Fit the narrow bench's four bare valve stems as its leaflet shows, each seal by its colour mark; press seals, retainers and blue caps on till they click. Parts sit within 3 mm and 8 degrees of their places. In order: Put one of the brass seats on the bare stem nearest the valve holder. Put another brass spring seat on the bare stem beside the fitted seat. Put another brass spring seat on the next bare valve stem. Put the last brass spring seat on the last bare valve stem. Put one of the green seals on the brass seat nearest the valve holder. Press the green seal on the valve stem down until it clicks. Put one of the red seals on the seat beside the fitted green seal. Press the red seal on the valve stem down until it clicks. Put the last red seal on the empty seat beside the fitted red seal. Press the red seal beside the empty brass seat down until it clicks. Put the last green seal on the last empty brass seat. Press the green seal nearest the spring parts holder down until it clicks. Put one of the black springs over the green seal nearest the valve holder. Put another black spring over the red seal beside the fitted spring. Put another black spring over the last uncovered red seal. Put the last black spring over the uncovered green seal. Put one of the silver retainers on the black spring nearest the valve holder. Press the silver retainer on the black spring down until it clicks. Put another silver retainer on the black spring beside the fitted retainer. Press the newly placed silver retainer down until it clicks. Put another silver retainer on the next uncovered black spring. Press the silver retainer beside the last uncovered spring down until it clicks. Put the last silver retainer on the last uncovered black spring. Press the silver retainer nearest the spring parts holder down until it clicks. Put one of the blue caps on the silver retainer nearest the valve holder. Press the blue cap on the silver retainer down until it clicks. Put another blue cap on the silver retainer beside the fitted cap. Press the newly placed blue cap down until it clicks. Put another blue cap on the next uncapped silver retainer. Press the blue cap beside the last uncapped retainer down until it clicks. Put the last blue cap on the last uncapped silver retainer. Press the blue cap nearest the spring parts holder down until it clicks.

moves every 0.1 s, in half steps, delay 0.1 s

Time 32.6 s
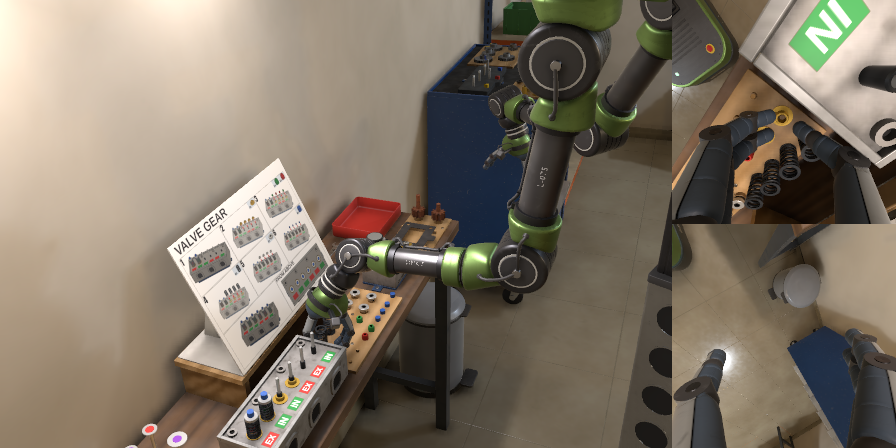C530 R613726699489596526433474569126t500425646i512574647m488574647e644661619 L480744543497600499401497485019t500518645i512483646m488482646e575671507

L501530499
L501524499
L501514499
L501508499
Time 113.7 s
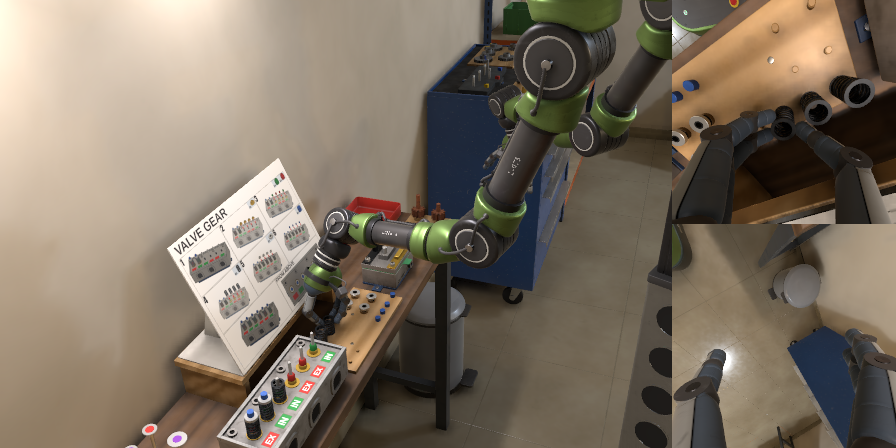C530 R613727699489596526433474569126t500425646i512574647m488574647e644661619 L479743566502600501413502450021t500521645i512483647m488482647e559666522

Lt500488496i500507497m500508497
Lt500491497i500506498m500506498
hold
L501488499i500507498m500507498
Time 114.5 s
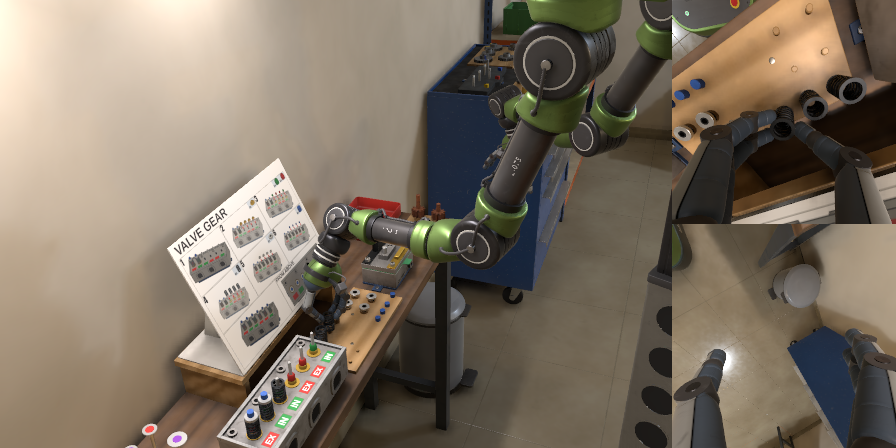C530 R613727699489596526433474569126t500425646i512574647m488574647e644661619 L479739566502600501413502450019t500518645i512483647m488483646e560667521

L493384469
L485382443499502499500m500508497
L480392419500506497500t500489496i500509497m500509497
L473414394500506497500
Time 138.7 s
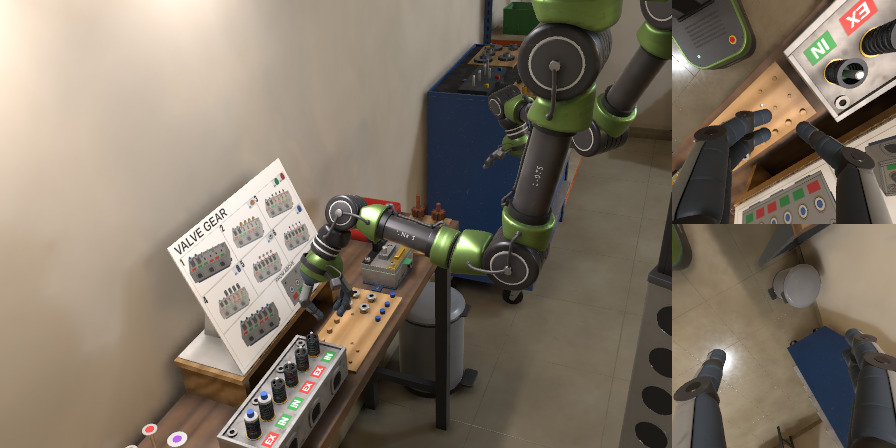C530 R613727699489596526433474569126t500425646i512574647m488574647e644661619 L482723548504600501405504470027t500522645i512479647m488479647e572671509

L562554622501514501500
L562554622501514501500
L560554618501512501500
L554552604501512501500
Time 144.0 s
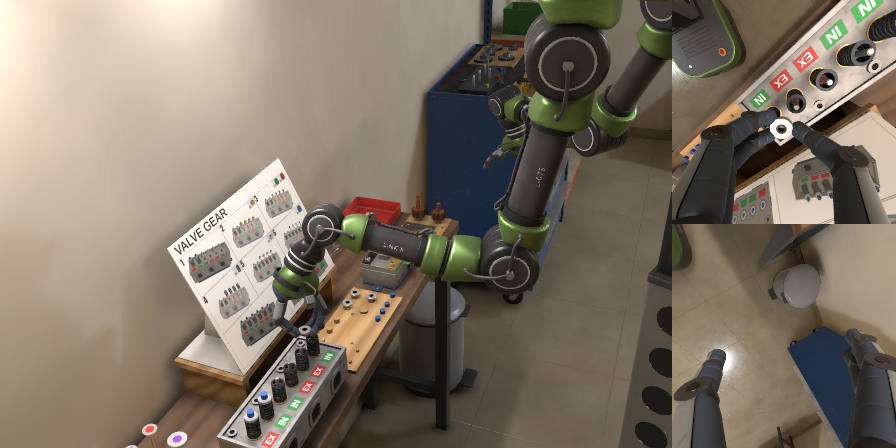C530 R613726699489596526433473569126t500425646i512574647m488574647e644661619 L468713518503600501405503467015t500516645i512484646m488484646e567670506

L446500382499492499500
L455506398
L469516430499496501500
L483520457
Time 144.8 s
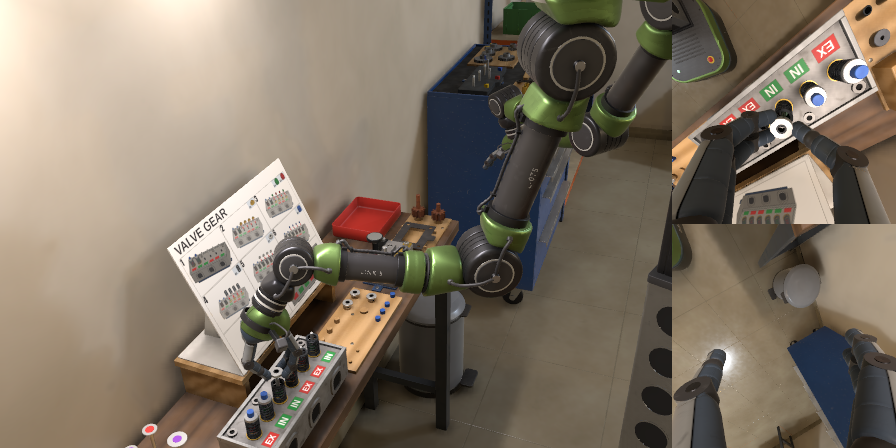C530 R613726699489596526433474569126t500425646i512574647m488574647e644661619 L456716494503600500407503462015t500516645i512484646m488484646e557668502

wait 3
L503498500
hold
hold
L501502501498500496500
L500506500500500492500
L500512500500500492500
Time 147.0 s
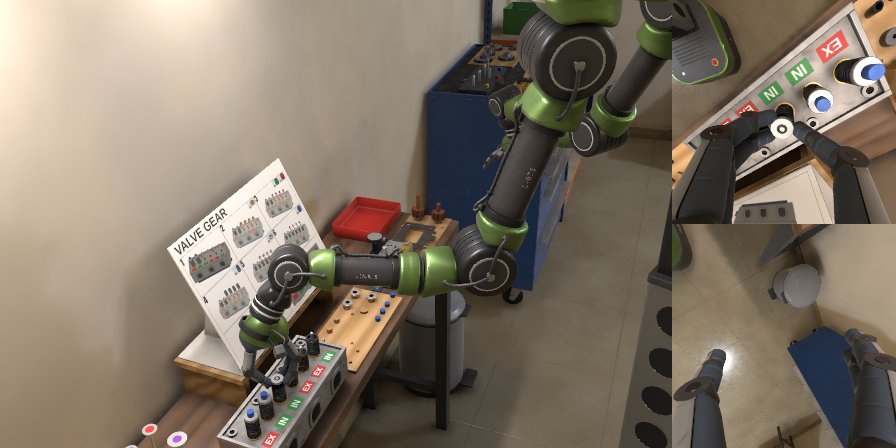C530 R613726699489596526433474569126t500425646i512574647m488574647e644661619 L456721494507600500408506462017t500517645i512483647m488484646e555667502

Li500497500
Li500497500
Lt500502500m500498500
hold
L501490499t500502500
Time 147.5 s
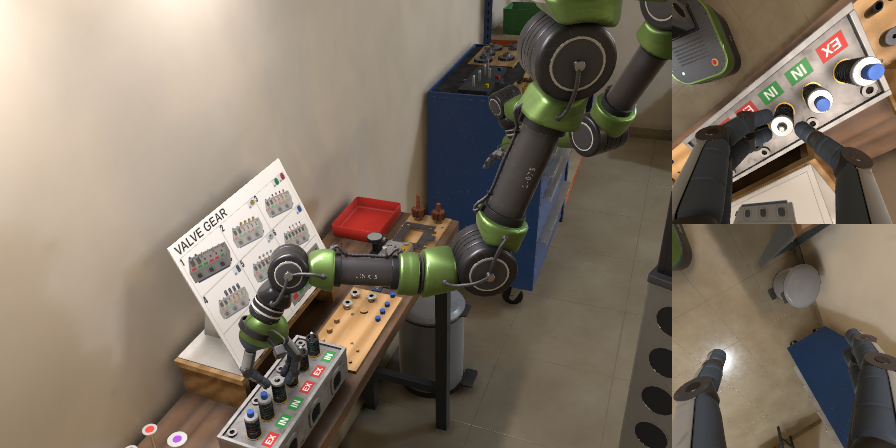C530 R613726699489596526433474569126t500425646i512574647m488574647e644661619 L456721494507600500408506462025t500521645i512479647m488480646e555667502

L501484499
L493482496500500506500
L484486491499500510500
L480496489500500511500
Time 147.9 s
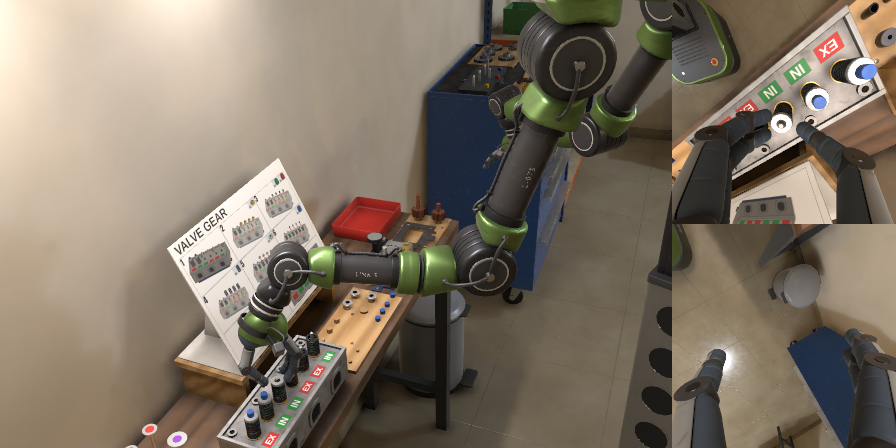C530 R613726699489596526433474569126t500425646i512574647m488574647e644661619 L455719494506600500408505462026t500522645i512479647m488479646e555667502

L481508491500500511500
L487518493
L494526497
L497532497m500501500
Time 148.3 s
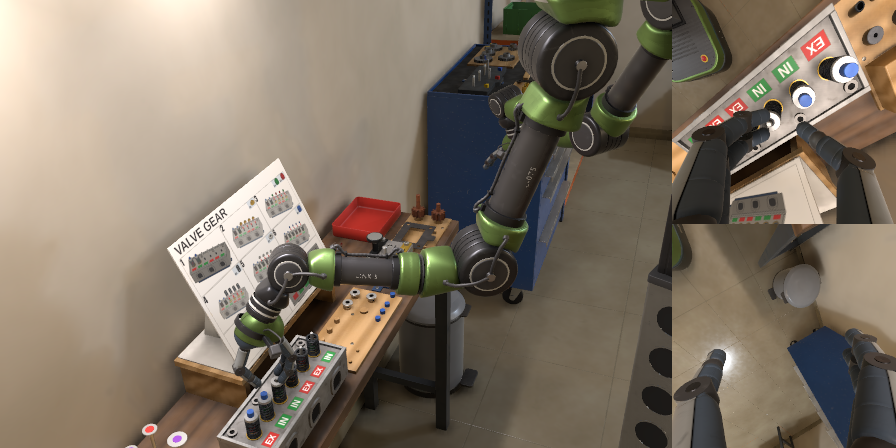C530 R613726699489596526433473569126t500425646i512574647m488574647e644661619 L453719493501600500407501462029t500522645i512476647m488477646e555667502

L497538497i500503500
Li500504501m500502501
L497536497m500503501
Lm500503502
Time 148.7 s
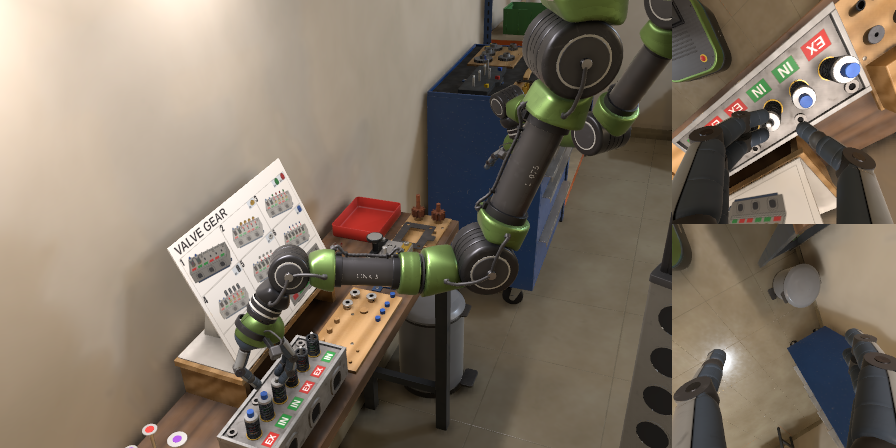C530 R614727699488596526433473569126t500425646i512574647m488574647e644661619 L453719493501600500407501462029t500522645i512476646m488477645e554667502

Li500505501
Li500506501m500504502
Li500507501
Li500507502m500505502
hold
Li500508501m500505502
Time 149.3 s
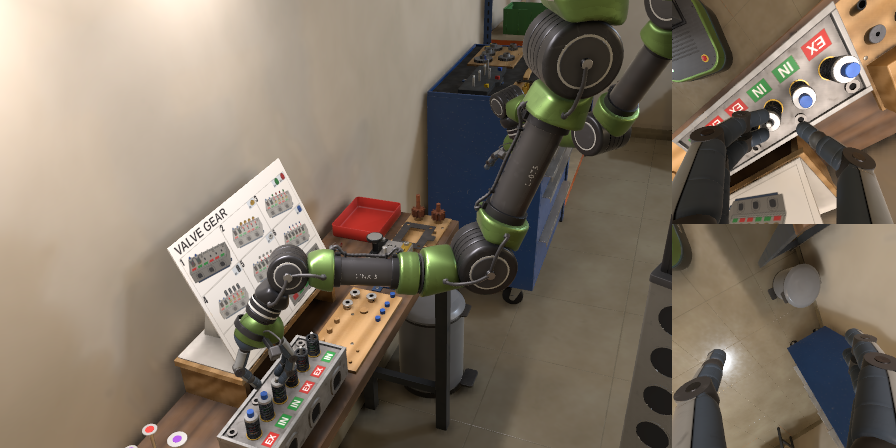C530 R614727699488596526433473569126t500425646i512574647m488574647e644661619 L453719493501600500407501463029t500522645i512476646m488477646e553667502

L497528497i500508501
L497514497
L497486500i500508500m500505501
L500456506i500509500
L514434532i500506499
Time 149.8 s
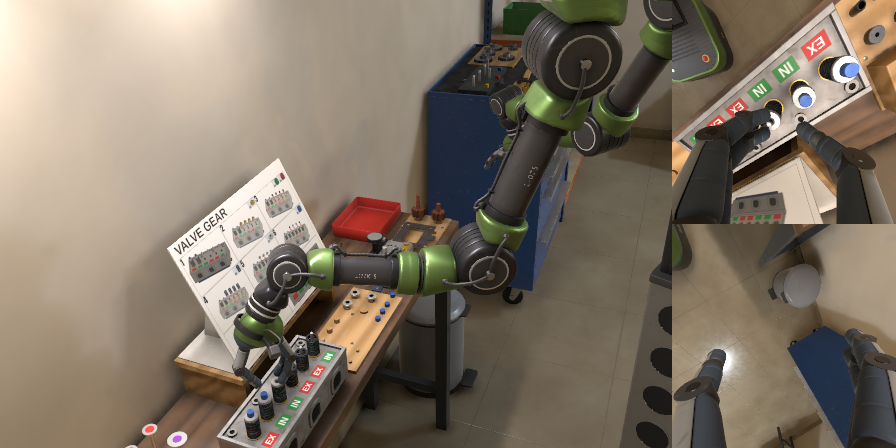C530 R614727699489596526433473569126t500425646i512574647m488574647e644661619 L453719493502600500407502462027t500522645i512478648m488478648e553667502

L535420559i500498499m500500499
L556440590i500495499m500497499
L568468612i500495500
L570498625
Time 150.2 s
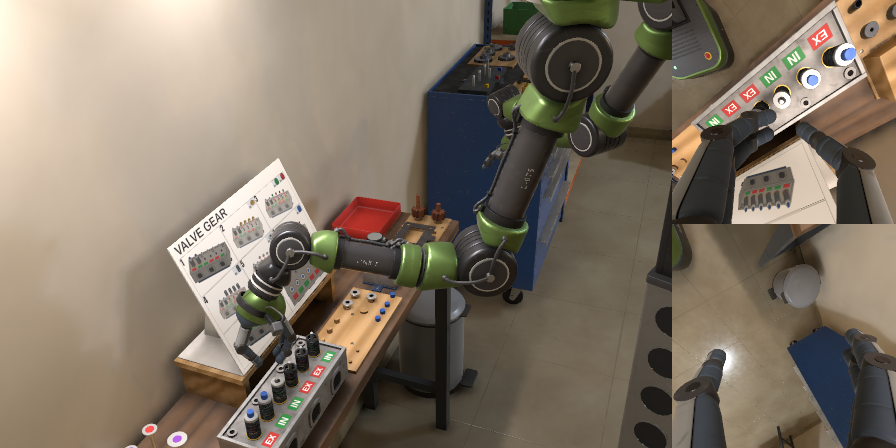C530 R613726699489596526433474569126t500425646i512574647m488574647e644661619 L455709500500600500407500462024t500522645i512482647m488481647e557668504

L569516629501500499500i500498500
L565530628
L566538626
L567544625501500499500
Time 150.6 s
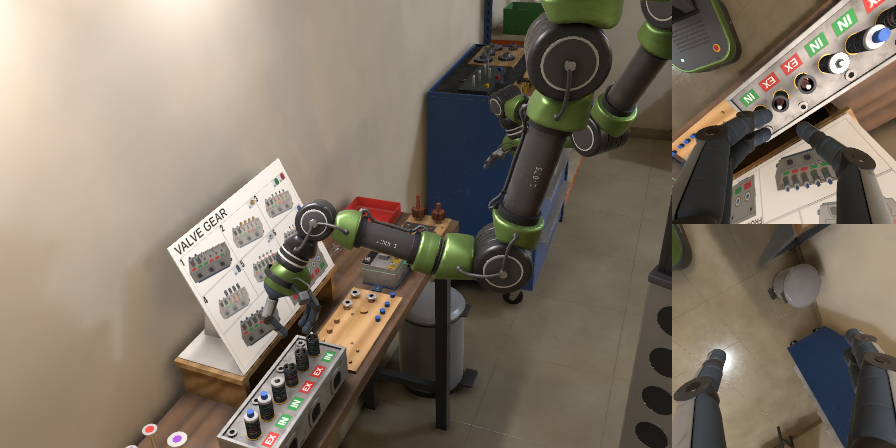C530 R613726699489596526433474570126t500425646i512574647m488574647e644661619 L466710520500600500407500462026t500522645i512479647m488479647e565670507

L569546623
L569548623501500499500
L569550623
L567550625
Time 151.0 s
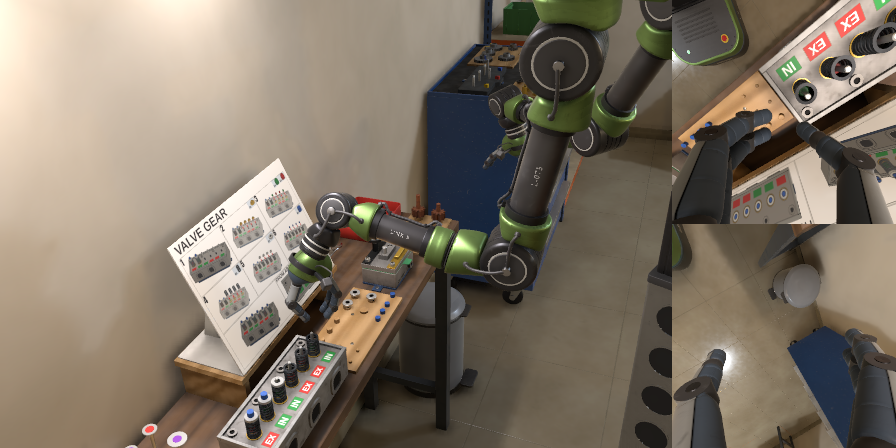C530 R613726699489596526433474569126t500425646i512574647m488574647e644661619 L476717539501600500407500462027t500522645i512479647m488479647e570670509

L567550625501500499500
L566548623
L566548623
L567550622
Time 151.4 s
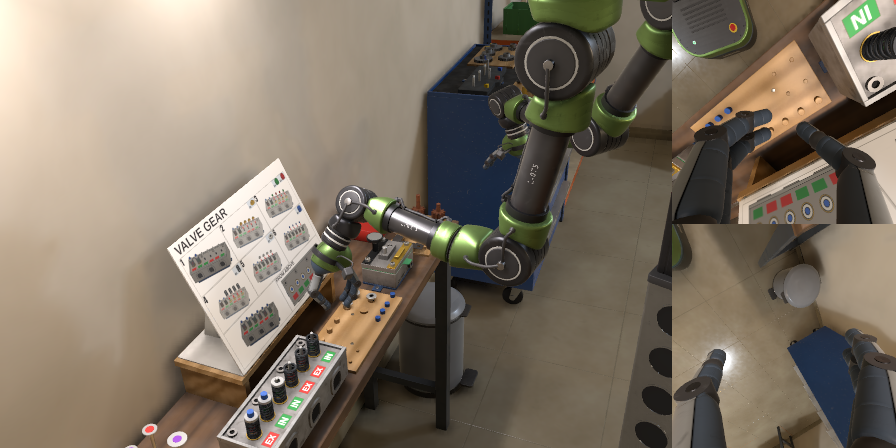C530 R613726699489596526433474569126t500425646i512574647m488574647e644661619 L486725559501600500407501462027t500522645i512479647m488479647e571670512

L567548625501500499500
L567548622
L564546619
L558546605
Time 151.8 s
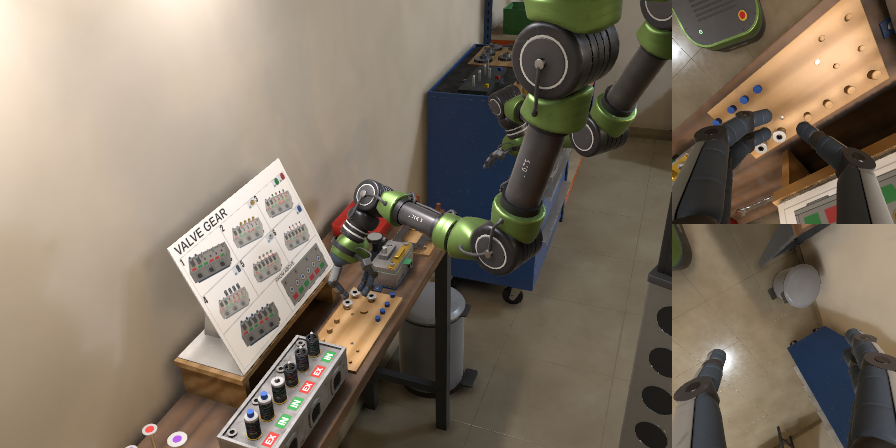C530 R613726699489596526433474569126t500425646i512574647m488574647e644661619 L496732578501600500407501462027t500522645i512479647m488479647e568669520

L547542587
L532538557
L518534530
L509524511503500497500
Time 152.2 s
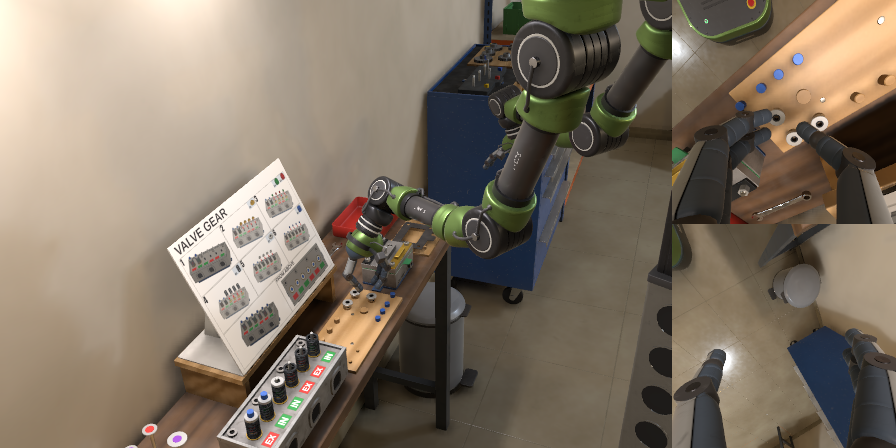C530 R613727699489596526433474569126t500425646i512574647m488574647e644661619 L504740593502600500407501462027t500522645i512479647m488479647e566666529

hold
hold
hold
hold
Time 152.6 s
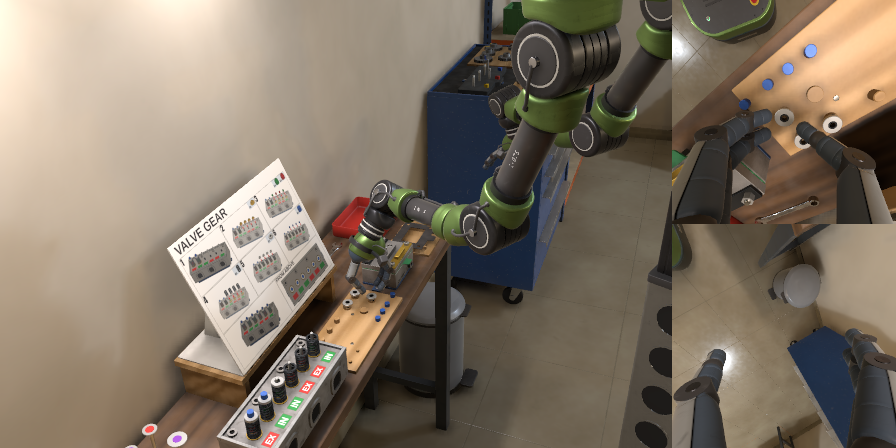C530 R613726699489596526433473569126t500425646i512574647m488574647e644661619 L505743595503600501408503462027t500522645i512479647m488479647e566666530

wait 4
L498500496
hold
hold
hold
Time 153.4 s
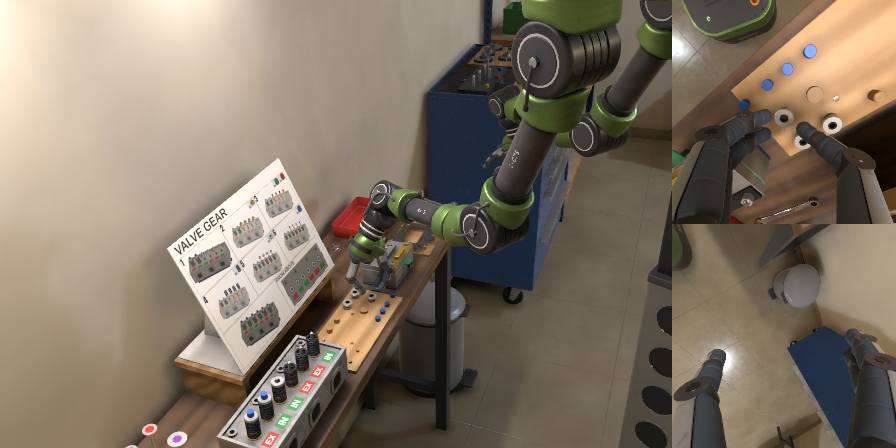C530 R613727699489596526433474569126t500425646i512574647m488574647e644661619 L505743595503600501408503462027t500522645i512479647m488479647e566666530

L500504497
L500510497
L501522496
L501530496
L501530496
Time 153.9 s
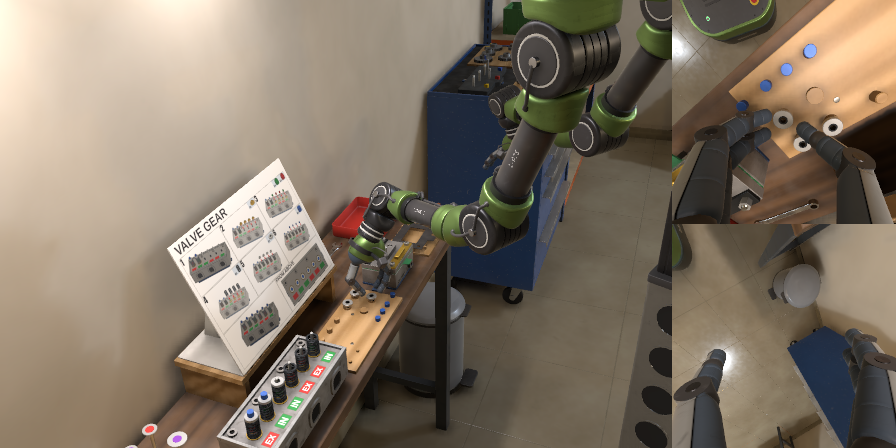C530 R613727699489596526433474569126t500425646i512574647m488574647e644661619 L505744595503600501408503462027t500522645i512479647m488479647e565666530

L500524497
L501514499
hold
L501502499
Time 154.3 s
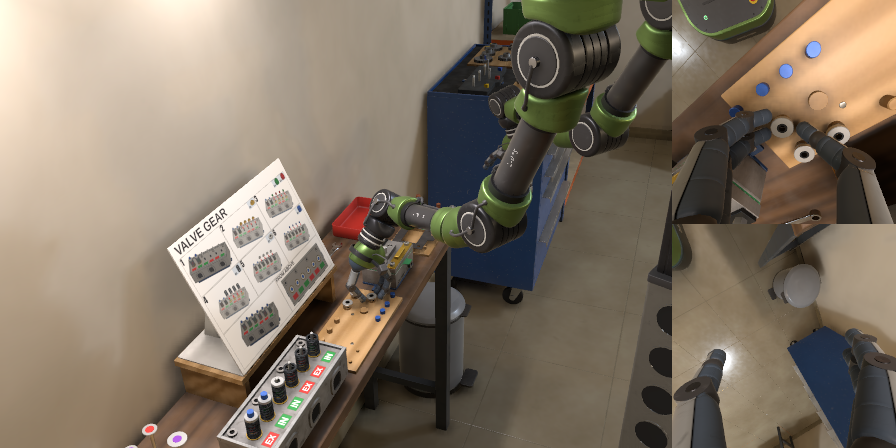C530 R613727699489596526433474569126t500425646i512574647m488574647e644661619 L505749595503600501408503462027t500522645i512479647m488479647e565665531

hold
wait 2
Lt500496501i500505500m500506500
hold
Lt500496500i500505500m500506500
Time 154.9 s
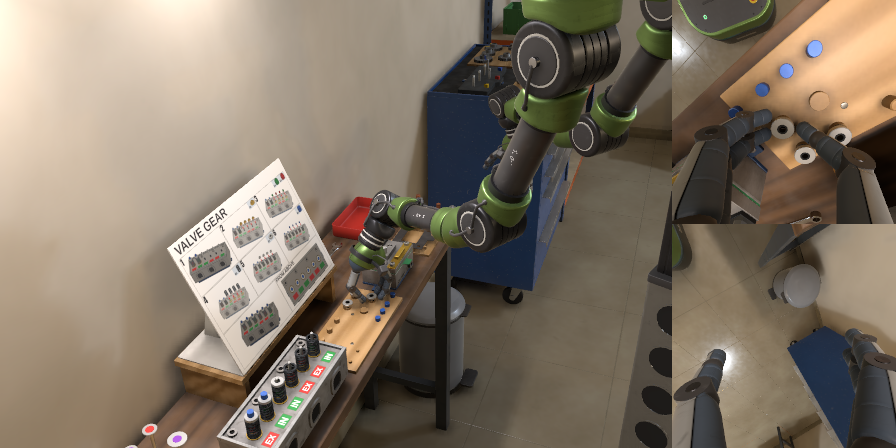C530 R613727699489596526433474569126t500425646i512574647m488574647e644661619 L505749595503600501408503462025t500522645i512479647m488480647e565665532

Lt500494500i500505500m500506500
Lt500499499i500505500m500501499
Lt500498499i500501500m500503499
Lt500493497i500504498m500507497
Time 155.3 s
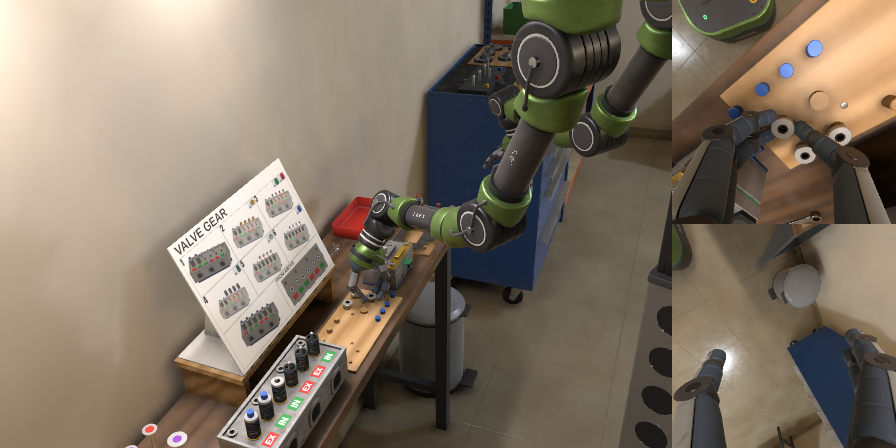C530 R613727699489596526433474569126t500425646i512574647m488574647e644661619 L505749595503600501408503462018t500519646i512484647m488483648e565665532

Lt500488496i500507497m500510497
Lt500485495i500510496m500512496
hold
L500492497t500487495m500513495
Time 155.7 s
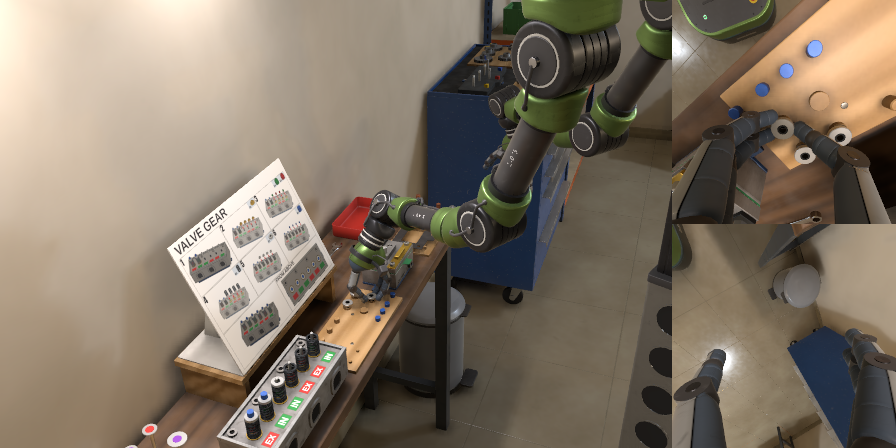C530 R613727699489596526433474569126t500425646i512574647m488574647e644661619 L505749595503600501408503462016t500518645i512485646m488484647e565665532

L498484496t500488495
L495472485
L486460465
L474450440
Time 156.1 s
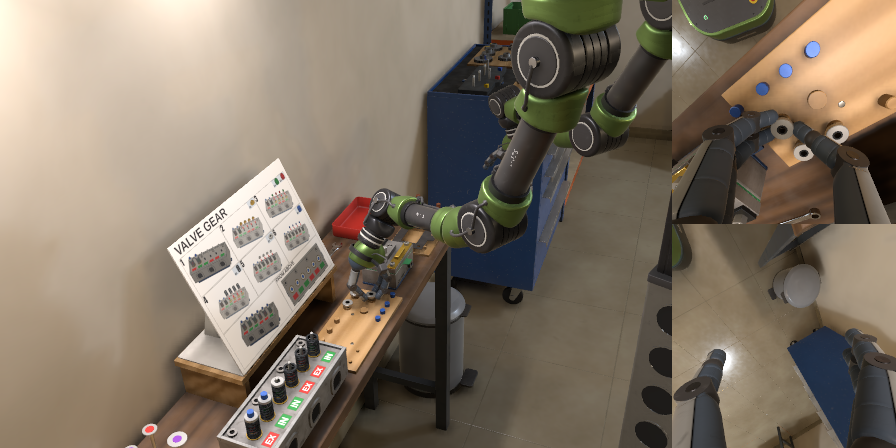C530 R613727699489596526433474569126t500425646i512574647m488574647e644661619 L505747594503600501407503462016t500517645i512485646m488484647e565665531

L460442414
L452436396
L447434386499500499500
L446432382
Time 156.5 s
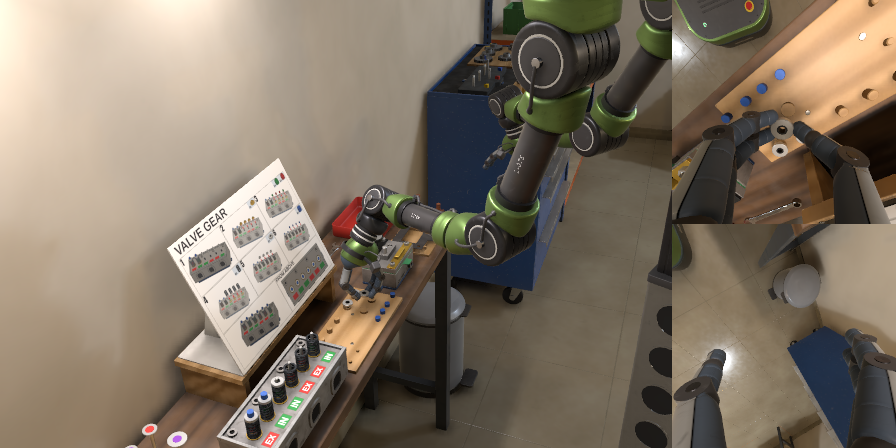C530 R613727699489596526433474569126t500425646i512574647m488574647e644661619 L500739584503600501408503462016t500517645i512485646m488484647e567668523

L443432379
L443432379499500499500
L443432379
L444434378499500499500
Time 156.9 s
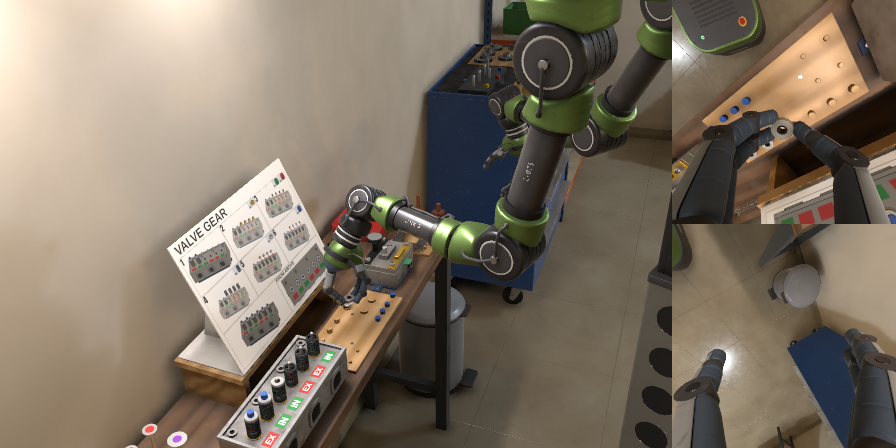C530 R613726699489596526433474569126t500425646i512574647m488574647e644661619 L491729565504600501408504462016t500517645i512485646m488484647e570670514

L443436376499500499500
L443444374
L440454371499500499500
L438468369499500499500
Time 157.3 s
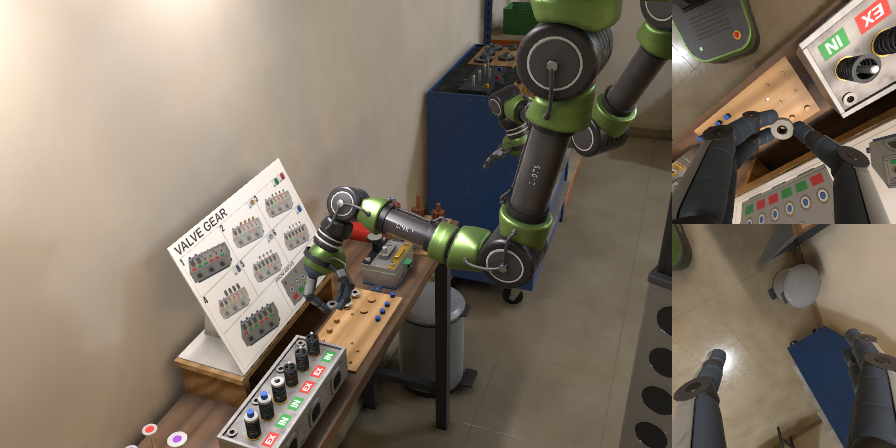C530 R613726699489596526433473569126t500425646i512574647m488574647e644661619 L482719547505600500408505462016t500517645i512485646m488484647e570670510

L437480368499500499500
L438488367499500499500
L438494367499500499500
L441496375
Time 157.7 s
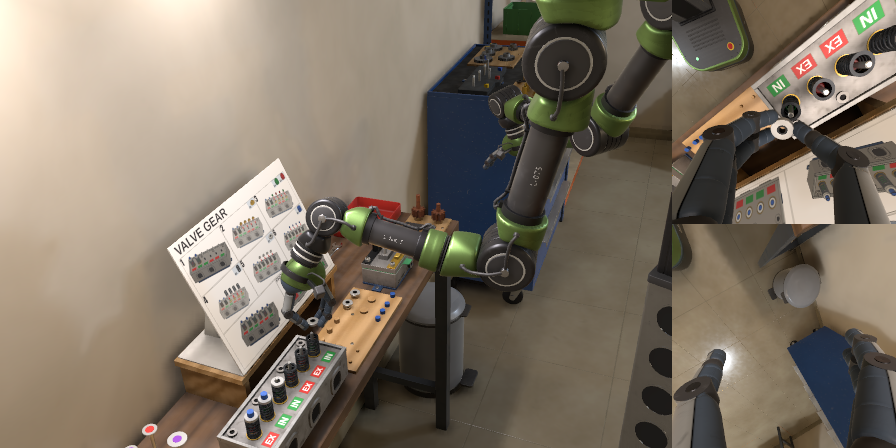C530 R613726699489596526433473569126t500425646i512574647m488574647e644661619 L472715527506600500408506462016t500517645i512485646m488484647e567670508

L449498390
L463502414
L475510442
L487512467
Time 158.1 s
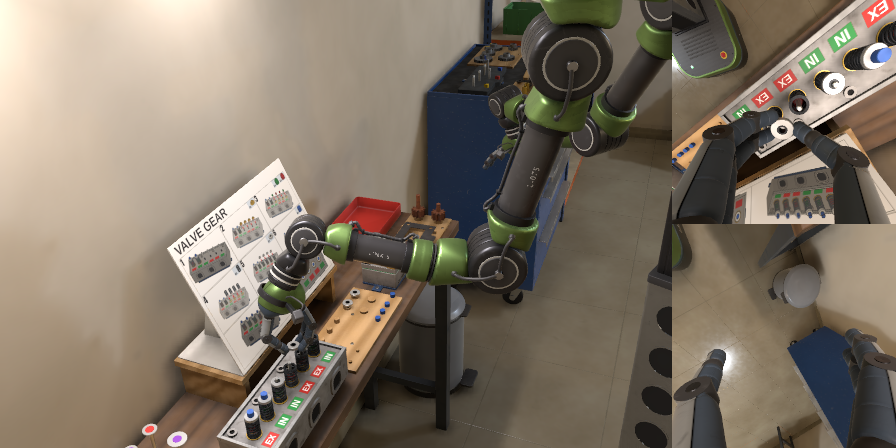C530 R613726699489596526433473569126t500425646i512574647m488574647e644661619 L463715509507600500408506462016t500517645i512485646m488484647e561669505

L495510485
hold
hold
hold
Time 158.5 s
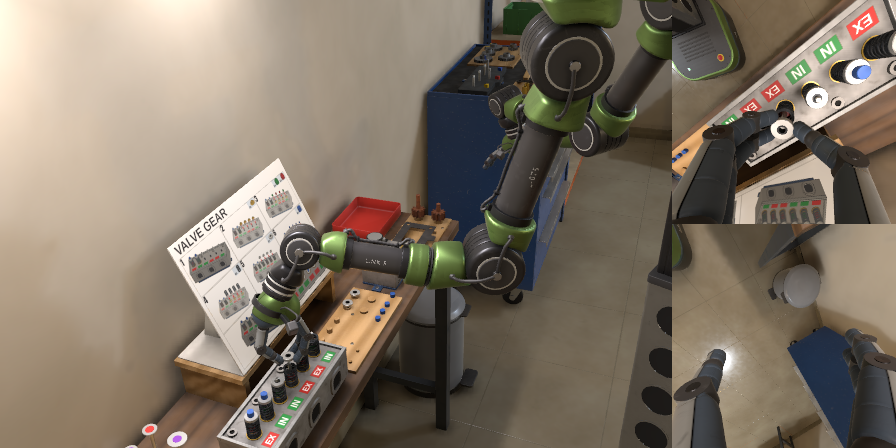C530 R613726699489596526433474569126t500425646i512574647m488574647e644661619 L461717505507600500408506462016t500517645i512485646m488484647e560669505

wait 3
L503498500
hold
hold
L503500500504500501500
L503504497506500503500
L503512497507500504500
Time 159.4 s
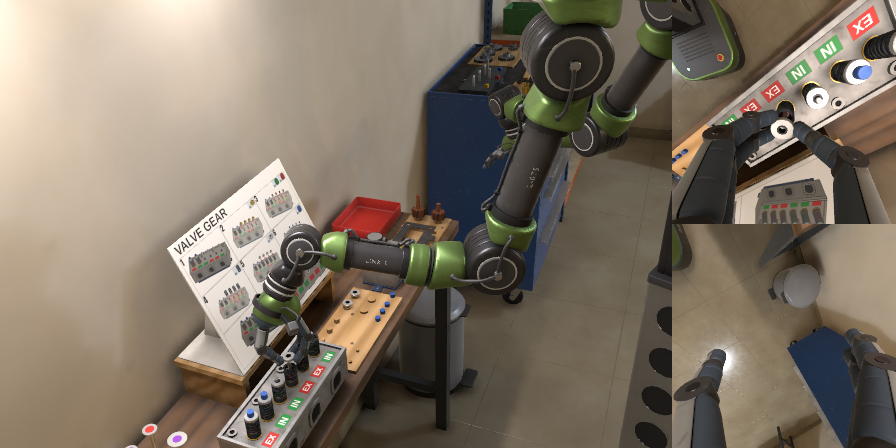C530 R613726699489596526433474569126t500425646i512574647m488574647e644661619 L462717505507600500408506462016t500517645i512485646m488484647e560669505

L503516497
L503518497503500500500t500489496m500514494
L501516499
L501512499
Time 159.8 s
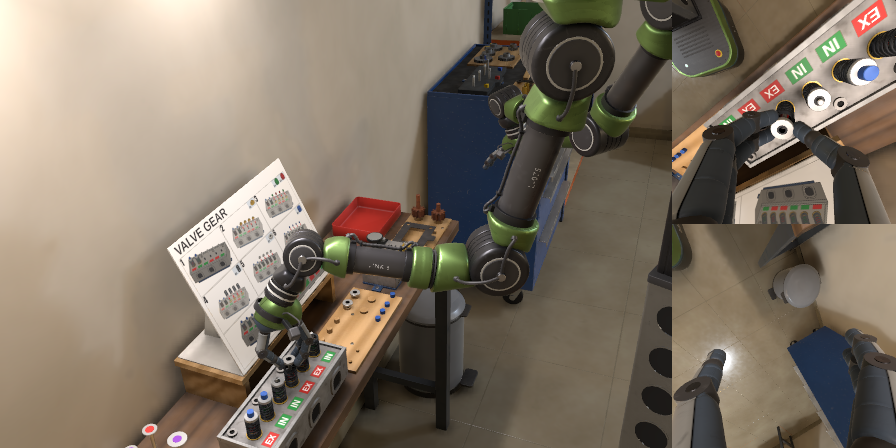C530 R613726699489596526433473569126t500425646i512574647m488574647e644661619 L462719505505600503408506462016t500517645i512485646m488484647e561669504

hold
hold
hold
hold
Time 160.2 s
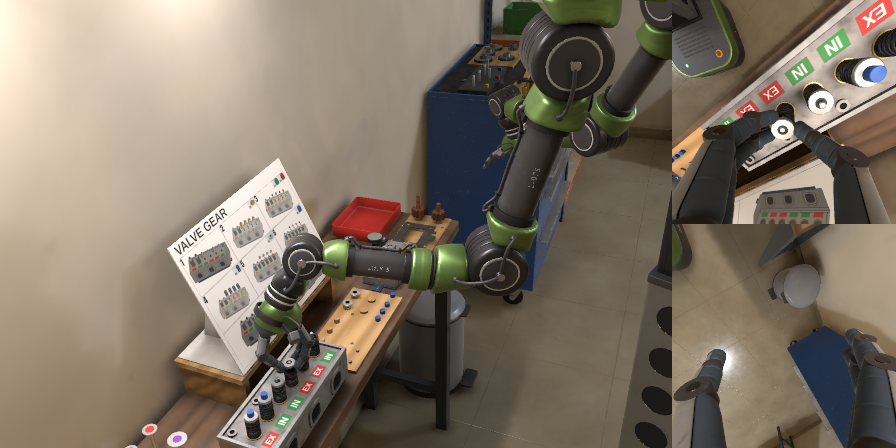C530 R613726699489596526433474569126t500425646i512574647m488574647e644661619 L462721505506600503408506462016t500518645i512486646m488484647e561669504

Lt500494498i500504498m500507498
Lt500499500i500501500m500501500
Lt500501500i500498500m500498500
Lt500502500i500497500m500497500
Lt500503500i500496500m500496500
